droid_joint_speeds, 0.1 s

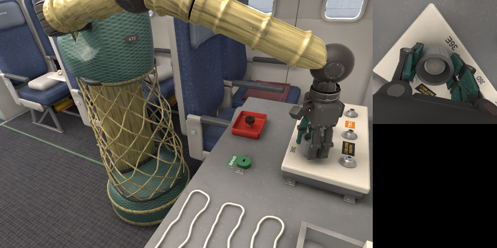R joints 104 -7 36 47 -37 -65 -19, 958 97 92, 0 0 -100, -80 60 0, 54. Torso joints 691. Camera 1183 -465 553, -68 48 -56, 62 78 -10

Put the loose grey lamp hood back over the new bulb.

[0.08, -0.14, -0.36, -0.01, 0.43, 0.08, 1.92, 0.61, 0.000]
